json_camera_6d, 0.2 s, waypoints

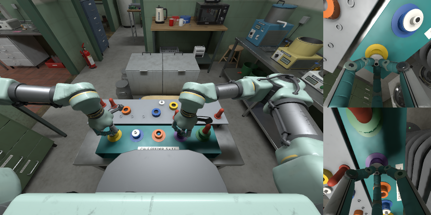R 100 115 526, 0 64 77, -65 58 -49, 8, tips 0 -12 146, 10 5 146, -10 7 146. L -247 117 524, 0 64 77, 94 27 -23, 7, tips 0 12 145, 13 -7 145, -7 -4 144. Base. Head 0 50. Camera 620, 0 -64 -77
{"right": {"position": [0.100, 0.115, 0.526], "rotation": [0.762, 0.497, -0.415, -0.647, 0.582, -0.492], "gripper": 0.008, "thumb": [0.000, -0.012, 0.146], "index": [0.010, 0.005, 0.146], "middle": [-0.010, 0.007, 0.146]}, "left": {"position": [-0.247, 0.117, 0.524], "rotation": [0.354, -0.719, 0.598, 0.935, 0.272, -0.227], "gripper": 0.007, "thumb": [0.000, 0.012, 0.145], "index": [0.013, -0.007, 0.145], "middle": [-0.007, -0.004, 0.144]}, "base": [0.000, 0.000, 0.000], "head": [0.002, 0.873]}

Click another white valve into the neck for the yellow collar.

{"right": {"position": [0.100, 0.123, 0.536], "rotation": [0.762, 0.498, -0.414, -0.648, 0.582, -0.492], "gripper": 0.000, "thumb": [0.000, -0.001, 0.140], "index": [-0.003, -0.005, 0.137], "middle": [0.003, -0.001, 0.138]}, "left": {"position": [-0.247, 0.126, 0.534], "rotation": [0.354, -0.719, 0.598, 0.935, 0.272, -0.226], "gripper": 0.000, "thumb": [0.000, 0.002, 0.140], "index": [0.002, 0.002, 0.138], "middle": [0.003, 0.001, 0.138]}, "base": [0.000, 0.000, 0.000], "head": [0.002, 0.872]}
